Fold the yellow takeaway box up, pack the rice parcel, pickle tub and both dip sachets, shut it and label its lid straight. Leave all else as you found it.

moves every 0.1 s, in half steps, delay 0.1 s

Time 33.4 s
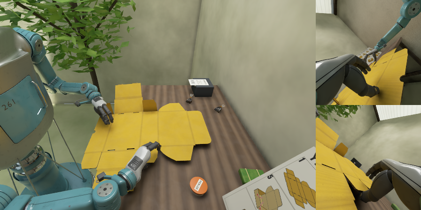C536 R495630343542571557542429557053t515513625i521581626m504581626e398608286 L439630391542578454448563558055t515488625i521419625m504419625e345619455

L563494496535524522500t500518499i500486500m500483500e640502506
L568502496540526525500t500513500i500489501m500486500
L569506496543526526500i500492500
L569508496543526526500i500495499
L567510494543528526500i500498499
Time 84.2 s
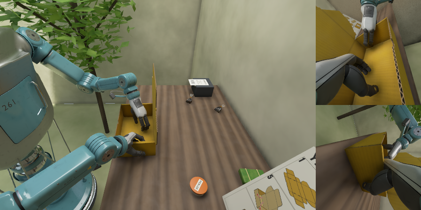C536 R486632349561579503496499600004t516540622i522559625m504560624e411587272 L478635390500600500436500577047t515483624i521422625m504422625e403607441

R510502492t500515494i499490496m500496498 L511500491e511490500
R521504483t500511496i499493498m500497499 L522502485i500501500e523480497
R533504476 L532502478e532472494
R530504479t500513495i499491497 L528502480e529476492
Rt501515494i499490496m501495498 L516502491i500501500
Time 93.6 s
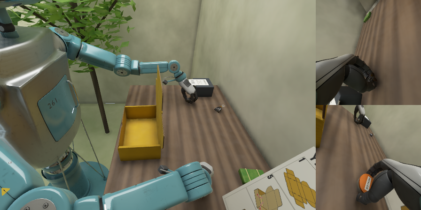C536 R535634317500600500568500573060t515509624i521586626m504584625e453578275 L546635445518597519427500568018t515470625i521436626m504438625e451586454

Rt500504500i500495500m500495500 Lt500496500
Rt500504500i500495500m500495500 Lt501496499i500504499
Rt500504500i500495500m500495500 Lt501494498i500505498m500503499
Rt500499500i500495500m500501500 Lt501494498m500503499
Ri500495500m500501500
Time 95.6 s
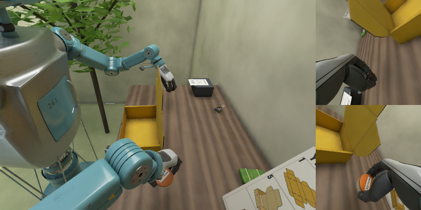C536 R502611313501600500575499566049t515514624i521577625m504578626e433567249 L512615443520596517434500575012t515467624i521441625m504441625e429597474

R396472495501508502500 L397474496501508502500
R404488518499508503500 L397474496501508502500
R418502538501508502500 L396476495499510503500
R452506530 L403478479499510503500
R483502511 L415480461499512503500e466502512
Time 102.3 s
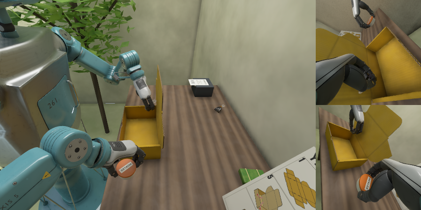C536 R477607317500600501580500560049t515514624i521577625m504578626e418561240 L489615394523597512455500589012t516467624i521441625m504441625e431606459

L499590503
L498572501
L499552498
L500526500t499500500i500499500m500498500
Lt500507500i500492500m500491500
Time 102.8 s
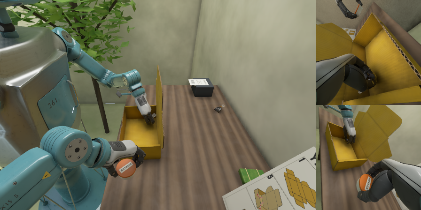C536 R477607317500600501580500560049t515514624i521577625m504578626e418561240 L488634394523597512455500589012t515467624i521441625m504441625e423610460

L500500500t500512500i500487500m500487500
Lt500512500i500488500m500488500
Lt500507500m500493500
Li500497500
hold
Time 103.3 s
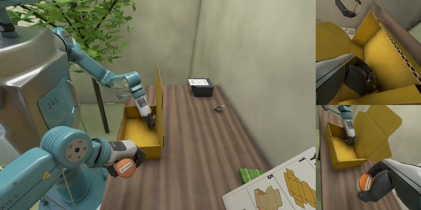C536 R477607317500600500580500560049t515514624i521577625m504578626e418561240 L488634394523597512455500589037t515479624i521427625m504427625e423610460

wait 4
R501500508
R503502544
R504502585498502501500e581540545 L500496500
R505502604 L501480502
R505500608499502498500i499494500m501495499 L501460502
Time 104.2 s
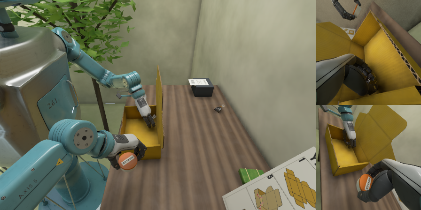C536 R477608329500600500580500560049t515514624i521577625m504578626e433568249 L488633394523597512455500589039t515480624i521426625m504426625e423610460

R504502606502504499500 L500442500
R504502606 L499430498
R506502605500502500500 L500424500
R504502606e566516603 L499426507498498501500t500503500i500497500m500497500
R504500606499502498500 L484448541495486504500t500506500i500494500m500494500
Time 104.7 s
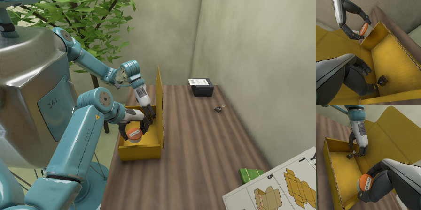C536 R479608357499600500582501558049t515514624i521577626m505578625e453577275 L488616395523597512455500589039t515480624i521426625m504426625e432605460

R503508598 L471472579493474509500
R501538562502502499500 L464486599491470510500i500497500e444500559
R500574522 L465488600491468510500e438498560
R500592500 L468488597491466510500e435492559
R501590497 L473490599489466511500e435488557
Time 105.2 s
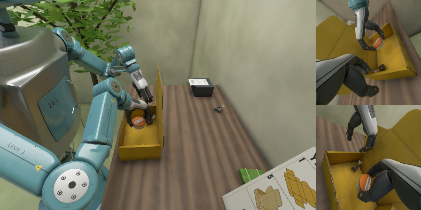C536 R480617374500600500583500556049t515514624i521577626m505578625e457583288 L481610414515598509437502578050t515485624i521421625m504421625e422604472

R499572498 L486498605489466511500e438486549
R499550498t500507499i500496499m500496499 L502504605492466512500e447486539
R500526500t500502500i500499500m500499500 L516508604492468512500e462486528
Rt500499500i500501500m500501500 L526512595491470510500
Rt500499500i500502500m500502500 L520510559496480506500
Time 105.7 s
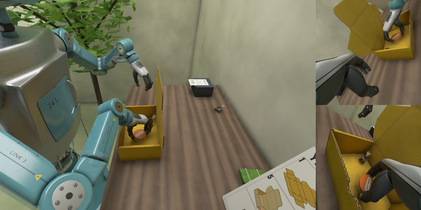C536 R479633374500600500583500556050t515513624i521577626m504578626e452590286 L479610444502600501415501552050t515485624i521421625m504420625e405600484

Rt500499500i500502500m500502500 L508504520
Rt500498500i500502500m500502500 L501500502
R500496500t500495500i500507500m500506500
R500480500t500490500i500511500m500510500
R500460500t500493500
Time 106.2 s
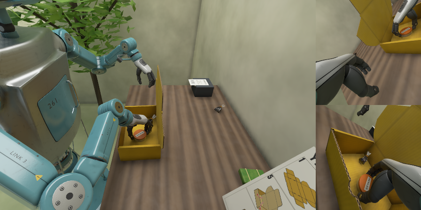C536 R480633374500600500583500556059t515509624i521583626m504583626e452590287 L481610449500600500412500547050t515485624i521421625m504420625e405600485

R500444500t500497500
R500434500
R500426500e524462505
R501428491t500497500i500502500m500502500e522458500
R503452454t500492500i500508500m500508500
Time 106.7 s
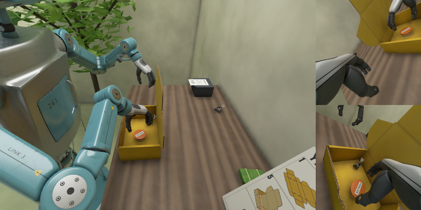C536 R480616374500600501582499557071t515504624i521590626m504590626e457581287 L481610449500600501412500547050t515485624i521421625m504420625e405600485

R503478412t500488500i500513499m500513500
R503492391500502500500t500487499i500512499m500514500
R504492388i500508498
R504492388498502501500i500503499
R504492388
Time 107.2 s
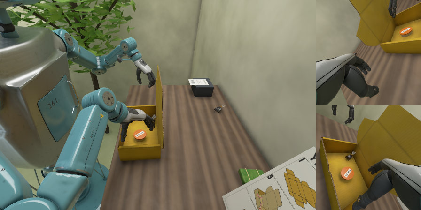C536 R481610349501600500583499556096t515489623i521604625m504606626e445575262 L481610449500600500412500547050t515485624i521421625m504420625e405600485

R504492388501502502500e421452411
R507492389501504502500e416448422
R509494390e415450435
R517498394
R543506415500502500500
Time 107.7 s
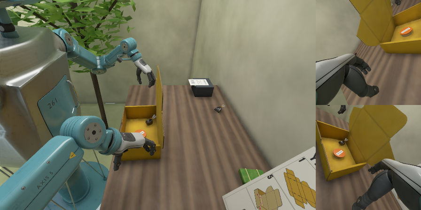C536 R482608319500600500584500554096t515488623i521603625m504606626e422563242 L481610449500600501412500547050t515485624i521421625m504420625e405600485

R565514443
R551514473498502501500
hold
hold
hold
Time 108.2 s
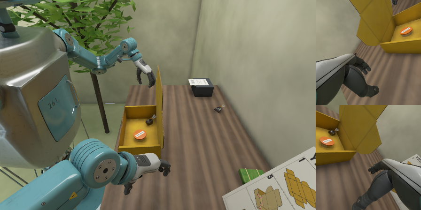C536 R492611309499600500585500553096t515488623i521603625m504606626e423563242 L481610449500600501412500547050t515485624i521421625m504420625e405600485

R500500500
hold
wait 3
L499498498 B503500500
B515500500
B531500500
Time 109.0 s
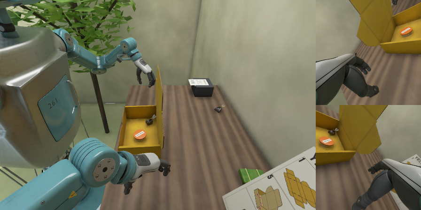C536 R494610309500600500585500553096t515488623i521603625m504606626e425563242 L483610448500600501412500547050t515485624i521421625m504420625e408600485

R506504500500500500500 L507504501498500501500 B545499500
B552499500
B553500500
B549500500
B539500500
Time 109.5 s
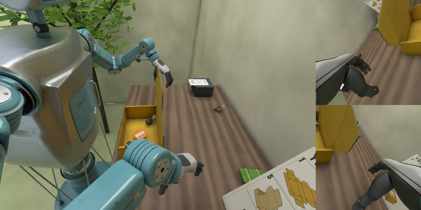C536 R522611310500600500585500553096t515488623i521603625m504606626e452563243 L511610449500600500412500547050t515485624i521421625m504420625e435600486

B525500500
hold
hold
hold
hold
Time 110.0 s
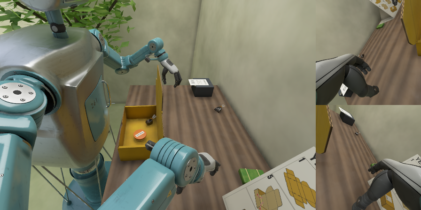C536 R527610310500600500585500553096t515488623i521603625m504606626e458563243 L517610449500600500412500547050t515485624i521421625m504420625e441600486

hold
hold
R505500502500502500500 L506500498
R539506512500512500500 L543506485504500498500
R574510522500522500500 L583512471509500496500
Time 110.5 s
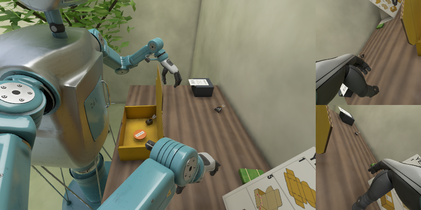C536 R529611310500600500586500551096t515488623i521603625m504606626e458563243 L518610449500600500412500547050t515485624i521421625m504420625e441600486

R591514528500526500500 L603514462510500494500
R591514528500528500500 L605514460510500494500
R591512528499528498500 L605514460510500494500
R591514528499528498500 L605514462510500492500
R591514528499528498500 L605514462510500492500
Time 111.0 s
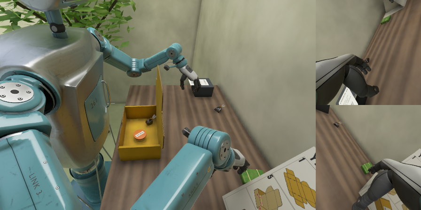C536 R553614317500600500596500529096t515488623i521603625m504606626e476571257 L545614439504599510412499547050t515485624i521421625m504420625e463599475

R591512528499528498500e561504575 L603514462511500491500
R592512530499528498500 L605514460510500492500
R594512529499528498500 L605514460510500494500
R593514527499528498500 L605514462510500494500
R586512526499528498500 L598514465510500492500
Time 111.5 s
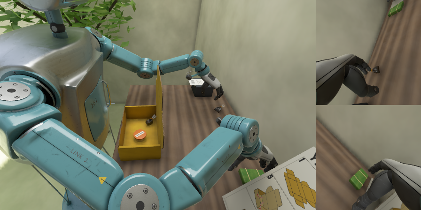C536 R580618325499600500600501501096t515488623i521603625m504606626e495573284 L576618428509598520412499547050t515485624i521421625m504420625e486589453

R554508517499518498500 L562508477506500493500
hold
L502500499
hold
hold
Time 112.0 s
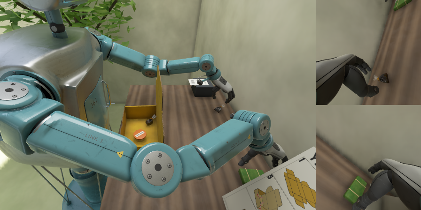C536 R587619328500600500600500493096t515488623i521603625m504606626e499571293 L584619425512597523412500547050t515485624i521421625m504420625e490584447

hold
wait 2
R504540498 L502540495
R507576495500498500500 L503576492
R505578496 L502580495
R502554499t500507501i500498500m500497499 L502556499t500496500i500502500m500503500
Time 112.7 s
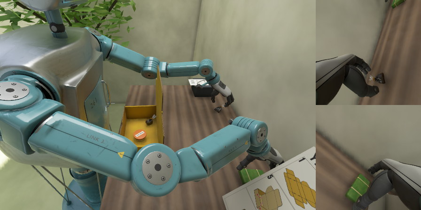C536 R587629327500600500600500494096t515488623i521603625m504606626e498576296 L585630424512597522412500547050t515485624i521421625m504420625e489587444

R498528501t500509501i500496500m500495499 L499528498t500491500i500508500m500508500
Rt500508501i500497500 Lt500488500i500512500m500512500
Rt500506500m500494500 L500500500t500489500i500511500m500512500
Rt500501500i500507498m500494500 Lt500490500i500511500m500512500
Rm500494500 Lt500491500i500509500m500505500
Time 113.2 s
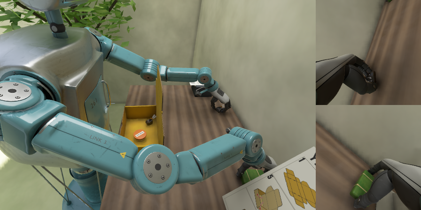C536 R587634327500600500600500494087t515496624i521597627m504600625e497577297 L585635424512597522412500547027t515474624i521432625m504433625e489588443

Rm500494500 Lt500497500i500505500m500505500
Rm500494500 Lt500497500i500504500m500504500
Rm500494500 Lt500499500i500501500m500501500
Rt500506501i500499500m500499500 Lt500495499i499504499m500502499
Rt500511501i500496501m500499500 Lt500494499i499505499
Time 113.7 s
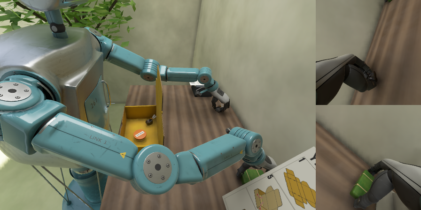C536 R587634327500600500600500494087t515495624i521603625m504593625e497577297 L585635424512597522412500547017t515470625i521438626m504438626e489588443

Rt500512501i500496501
R500498500t500509501m500497500 L500498500i500503499
R502482499m500495500 L500478500t500496499i500503499m500502500
R500462500e504482483 L496456502
R487440501e501476465 L478438500
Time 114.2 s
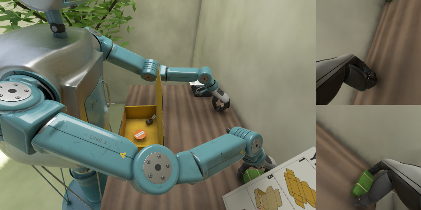C536 R588632327500600500600500494082t515499624i521598626m504595625e498576296 L585632424512597522412500547011t515467624i521442625m504440625e489587445

R470430499 L454434497t500496499
R441442498 L423446497m500502499
R414464496 L400464499
R402478492501496502500 L391476508501500502500
R400478487501490502500 L392478520
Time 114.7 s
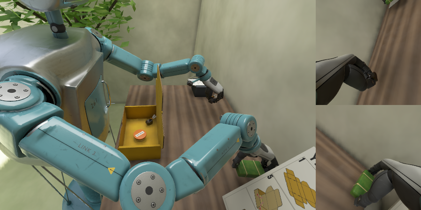C536 R573618326501600500600499494082t515499624i521598627m504595625e491575278 L567618424513597523412501547010t515466624i521442625m504441625e478597457

R404478476501476502500e448492415 L398480541
R410480465501462502500e440480410 L406482560
R420482457501452502500 L412484570
R431484452501446502500 L416484575
R435486451499442503500 L417484577
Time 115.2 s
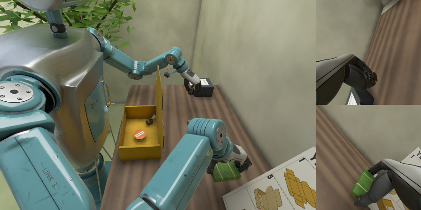C536 R551613319501600500598499520082t515499624i521598627m504595625e479572259 L544613436513596523412501547009t515466624i521442625m504441625e464600472

R441486455501446502500 L422486573
R465488471500466500500 L452492546
R489496489500488500500 L483498516t500498499
hold
R502500499
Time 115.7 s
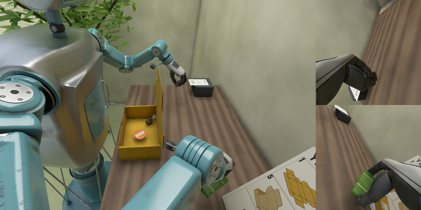C536 R540611311500600500585500553082t515499624i521598627m504595625e466566248 L528611450512597523412500547009t516466624i521442625m504441625e449598485

Lt500497500
hold
B499500500
Rt499508501 Lt500497499i500502500 B493500500
B483500500
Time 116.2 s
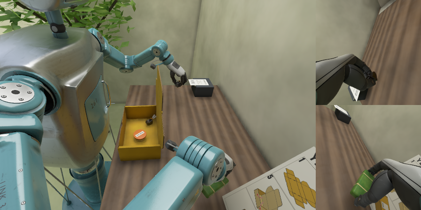C536 R539611311500600500585500553082t515499624i521598627m504595625e465566248 L528611450512597523412500547009t515465624i521442625m504441625e448598485

Lt500499499 B471499500
Lt500499500i500501500 B461499500
Lm500501500 B452498501
Lt500499500 B444498501
L498498501 B439498500
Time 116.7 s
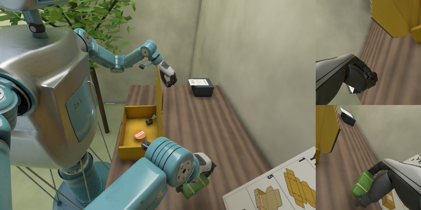C536 R520611310500600500585500553082t515499625i521598627m504595625e443566247 L508611449512597523412500547010t515466624i521442626m504441625e425598484

B437499500
B436499500
B438498501
B443498501
B449498500
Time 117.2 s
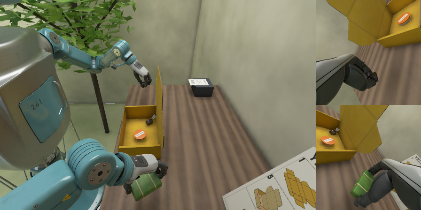C536 R484610308500600500585500553082t515499625i521598627m504595625e409566245 L473610447512597523412500547011t515467625i521442626m504441625e390597482

B457499500
Lt500499500 B467499500
B479500500
B490500500
hold
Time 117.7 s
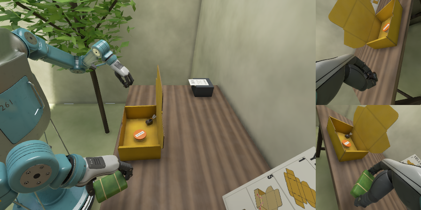C536 R465610307500600500585500553082t515499625i521598627m504595625e392566244 L454610446512597523412500547011t515468625i521442626m504441625e374597481

hold
hold
hold
hold
hold
R511498539500510500500 L525494477500510500500
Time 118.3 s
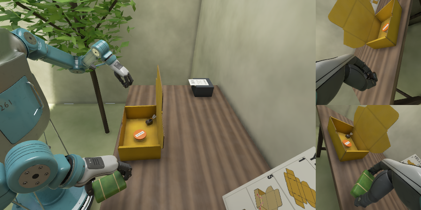C536 R466610307500600500585500553082t515499625i521598627m504595625e393566244 L454610446512597523412500547012t515468625i521442626m504441625e374597481

R523498579500522500500 L550488454500520500500
R530498596500526500500 L562488445500522500500
R530496596500526500500 L555488450500522500500
R526496595500526500500 L532490468500514500500
R528496595500526500500 L513496488
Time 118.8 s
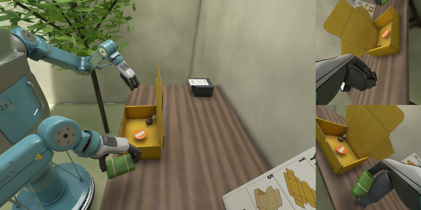C536 R471610325500600500593501538082t515499625i521598626m504595625e406572257 L465608435515597521420499559011t515468625i521442626m504441625e388596474

R528498595499526498500
R528498595499526498500e551502594 L498502501499500498500
R527496593502526499500e546496598
R525496587502522499500
R514498555499514498500
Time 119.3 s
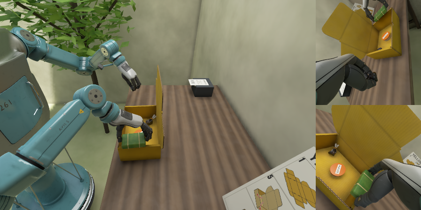C536 R479609352499600500599501512082t515499625i521598626m504595625e423574287 L467608434516597521421500561011t515468625i521442626m504441625e389596473

R506498519
hold
hold
hold
hold
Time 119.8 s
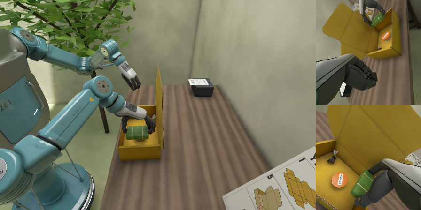C536 R481609357500600500600500508082t515499625i521598626m504595625e424574290 L467608434516597520421500561011t515468625i521442626m504441625e389596473

hold
R502500499 L503500501
hold
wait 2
R500536500 L508500460500502500500
R500574500 L517502420
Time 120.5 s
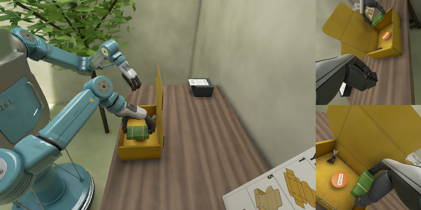C536 R481610357500600500600500508082t515499625i521598626m504595625e424575290 L467608433516597521421500561011t515468625i521442626m504441625e391596471

R500594500 L520502401500502500500
R500588500 L520500401500504500500
R498568501e488524503 L519502404
R500548500t501505500m500496500 L519502404500504500500
R502524499t500502500m500499500 L521502403
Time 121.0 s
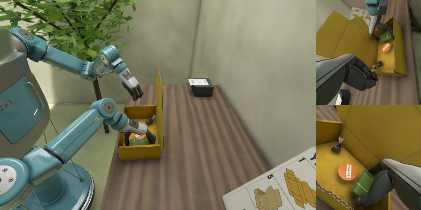C536 R481631357500600500600500508082t515499625i521598626m504595625e420584291 L473608407516597520423500563011t515468625i521442626m504441625e403597454

R498508501t500499500m500501500 L520506410
Ri500502499m500502500 L512530443499502498500
Rt500498500m500502500 L503556481
R500500500t500498500m500503500 L498570501
R500498500t500497500m500503500 L499572503
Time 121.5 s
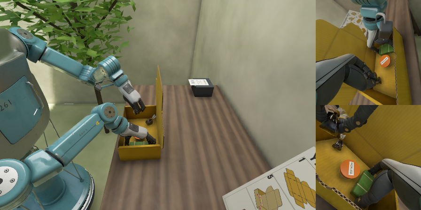C536 R481633357500600500600500508086t515496624i521598627m504597625e420584291 L476616392517597520424500565011t515468625i521442626m504441625e403600445

R500482500i500504499 L500568500
R500460500 L500562500
R500442500t500498500i500505498m500503500 L500548500
R502432499i500504499m500503500 L498536501
R500426500i500504499 L500518500t500501500i500497500m500497501
